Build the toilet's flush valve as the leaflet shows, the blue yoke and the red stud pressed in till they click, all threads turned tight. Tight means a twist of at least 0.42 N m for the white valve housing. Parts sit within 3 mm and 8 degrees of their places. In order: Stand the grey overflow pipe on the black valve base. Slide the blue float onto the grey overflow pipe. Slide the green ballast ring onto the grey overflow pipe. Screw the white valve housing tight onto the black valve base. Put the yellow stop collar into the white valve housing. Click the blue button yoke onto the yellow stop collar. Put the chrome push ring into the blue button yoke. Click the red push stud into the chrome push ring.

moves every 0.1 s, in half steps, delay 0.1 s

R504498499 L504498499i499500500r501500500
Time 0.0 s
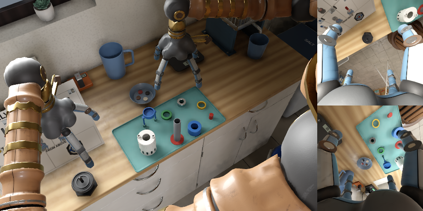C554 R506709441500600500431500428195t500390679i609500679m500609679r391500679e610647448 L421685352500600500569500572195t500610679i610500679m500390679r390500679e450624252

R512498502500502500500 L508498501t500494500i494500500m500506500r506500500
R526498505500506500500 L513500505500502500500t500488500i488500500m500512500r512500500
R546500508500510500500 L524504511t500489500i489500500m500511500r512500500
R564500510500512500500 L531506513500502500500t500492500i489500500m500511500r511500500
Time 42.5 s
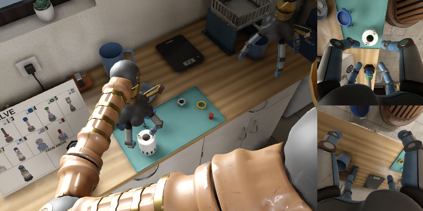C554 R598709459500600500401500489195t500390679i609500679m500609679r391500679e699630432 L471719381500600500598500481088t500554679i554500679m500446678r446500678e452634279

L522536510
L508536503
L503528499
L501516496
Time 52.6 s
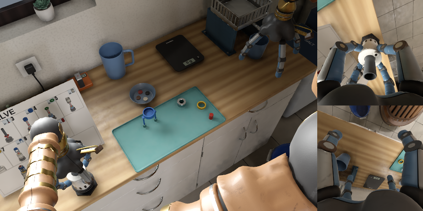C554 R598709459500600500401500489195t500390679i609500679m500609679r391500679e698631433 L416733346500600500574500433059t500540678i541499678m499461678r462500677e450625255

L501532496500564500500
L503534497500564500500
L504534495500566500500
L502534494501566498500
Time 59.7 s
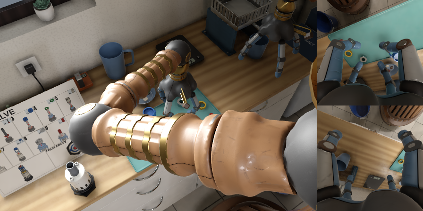C554 R598709459500600500401500489195t500390679i609500679m500609679r391500679e699630432 L511733416501600499446500416080t500550679i550500679m499450679r450500678e465630332

L581524557e566518571
L576526553e568514565
L561528543504502501500e561512554
L544532531
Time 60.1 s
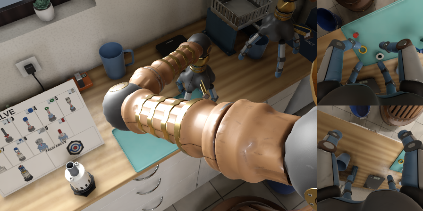C554 R598709459500600500401500489195t500390679i609500679m500609679r391500679e698630432 L527738428502600498445500417080t500550679i550500679m499450679r450500678e476632344

L524538515503502499500
L509538503
L501528498
L499518497
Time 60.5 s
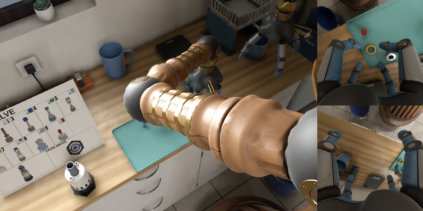C554 R598709459500600500401500489195t500390679i609500679m500609679r391500679e698630432 L534747433502600499443500418080t500550679i550500679m499450679r450500678e486637349

hold
hold
hold
hold
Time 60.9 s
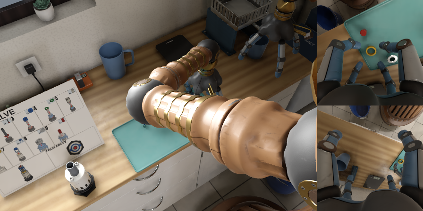C554 R598709459500600500401500489195t500390679i609500679m500609679r391500679e698630432 L534749433502600500443501418080t500550679i550500679m499450679r450500678e486637349

hold
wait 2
L498498495
hold
hold
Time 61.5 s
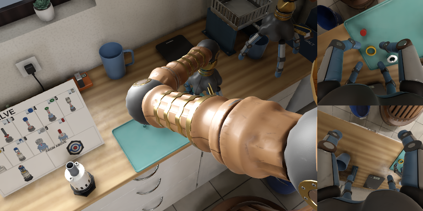C554 R598709459500600500401500489195t500390679i609500679m500609679r391500679e698630432 L533749433502600500443501418080t500550679i550500679m499450679r450500678e486637348

hold
L499508497501494503500t500494500i495500500m501505500r505500500
L498518499501488503500t500489500i489500500m501510500r510500500
L498524499501490503500t500488500i488500500m500511500r511500500
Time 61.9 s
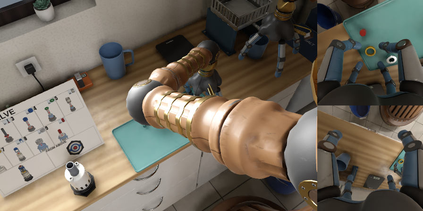C554 R598709459500600500401500489195t500390679i609500679m500609679r391500679e698630432 L533751433501600500447500415069t500544679i545500679m500455679r454500679e487639348

L498528499t500495500i490500500m500510500r510500500
L498526499500498500500t500496500i495500500m500505500r504500500e517504511
L499518497t500499500i499500500m500501500r500499500
L501510498t500494498i493500498m500506498r506500498
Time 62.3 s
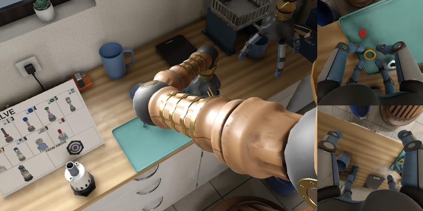C554 R598709459500600500401500489195t500390679i609500679m500609679r391500679e698631432 L532757434500600500449500414054t500536679i536500679m500463679r462500679e490640350

L501508496t500499500i499500500m500502500r502500500
Lt500497499i495500499m500505499r504500499
Lt500494498i491500497m500508497r508500497
Li492500497
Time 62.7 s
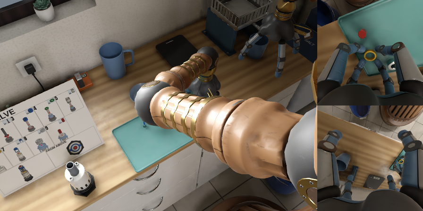C554 R598709459500600500401500489195t500390679i609500679m500609679r391500679e698630432 L533758433500600500449500414044t500532678i530500677m500469677r468500677e491640350

Lt500503502i505500502m500496502r497500502
Li509500503m500493503r494500503
Lt500503502i503500502m500497502r497500502
Lt500496499i492500498m500507498r506500498
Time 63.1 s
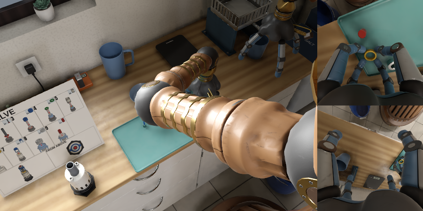C554 R598709459500600500401500489195t500390679i609500679m500609679r391500679e698630432 L533758434500600500449500414045t500532678i533500678m500467678r467500678e491640350

Lt500491496i484500494m500515494r514500494
Lt500489495i482500492m500516493r516500493
hold
hold
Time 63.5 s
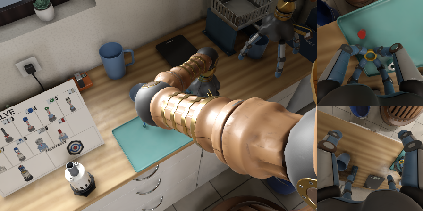C554 R598709459500600500401500489195t500390679i609500679m500609679r391500679e698631432 L532758433500600500449500414035t500528677i526500676m500473676r472500676e491641350

L501496498
L499484497
L498468495
L488456487
L472450477500502500500
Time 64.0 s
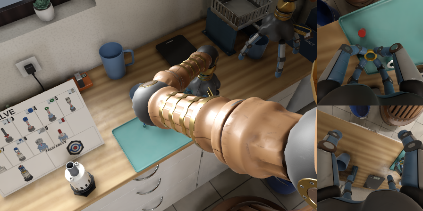C554 R598709459500600500401500489195t500390679i609500679m500609679r391500679e698630432 L532755433500600500449500414035t500528677i526500676m500473676r472500676e489640349

L452454463500506500500e444478467
L435462449500508500500e435476455
L424466440498508499500e431478443
L419466437498510499500e433478438
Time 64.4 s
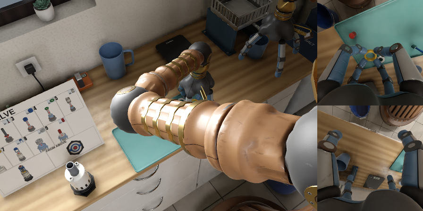C554 R598709459500600500401500489195t500390679i609500679m500609679r391500679e698630432 L520744424500600501445501416035t500528677i526500676m500473676r472500676e472634336

L417466436498510499500e435474434
L415466435498510499500e438470435
L415466435498510499500e443468435
L415466435498510499500e447466434
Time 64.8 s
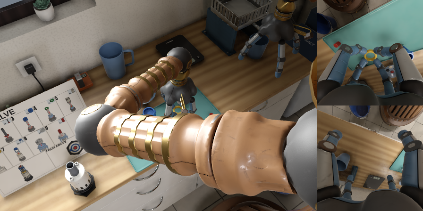C554 R598709459500600500401500489195t500390679i609500679m500609679r391500679e699630432 L502737411500600501439501421035t500528677i526500676m500473676r472500676e457628320

L415466435497510501500e454464434
L414464437497508501500e458464434
L415464435498508499500e461462433
L415466435498510499500e463460431
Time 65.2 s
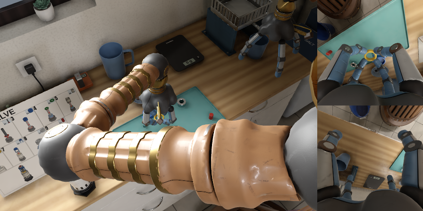C554 R598709459500600500401500489195t500390679i609500679m500609679r391500679e699630432 L485730399499600501434500425035t500528677i526500676m500473676r472500676e449622307

L416466438498510499500e468458435
L417466436498510499500e473458435
L417466436498510499500e477458434
L417466436500508500500e481458436
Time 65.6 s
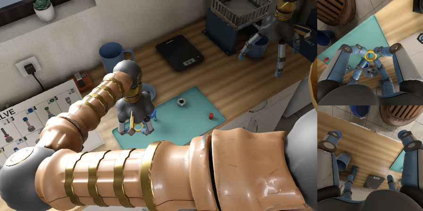C554 R598709459500600500401500489195t500390679i609500679m500609679r391500679e699630432 L464721383500600501428500431035t500528677i526500676m500473676r472500676e440610286

L417466436500508500500
L415466435500510500500
L416464438500510500500
L416464438498508499500e492456446
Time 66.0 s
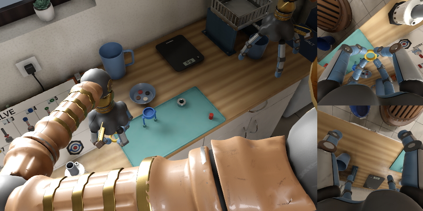C554 R598709459500600500401500489195t500390679i609500679m500609679r391500679e699630432 L445714369500600501423501436035t500528677i526500676m500473676r472500676e438601270

L417466436497508501500e494456451
L419466437499510502500e498464453
L425468443500510500500e500470458
L432472448500508500500e501476467
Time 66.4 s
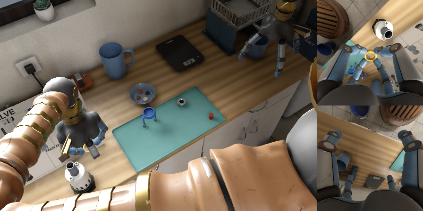C554 R598709459500600500401500489195t500390679i609500679m500609679r391500679e699630432 L427706355500600501418500442035t500528677i526500676m500473676r472500676e437592258

L445486457500508500500e502486477
L460500469500506500500
L477518481
L491530490499502502500
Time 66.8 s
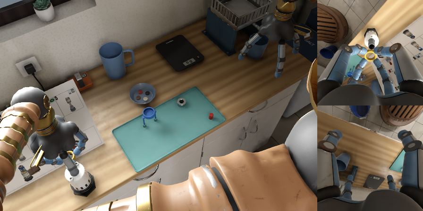C554 R598709459500600500401500489195t500390679i609500679m500609679r391500679e699630432 L416705347500600501416501446035t500528677i526500676m500473676r472500676e438591254

L498526495
L501516498
hold
hold
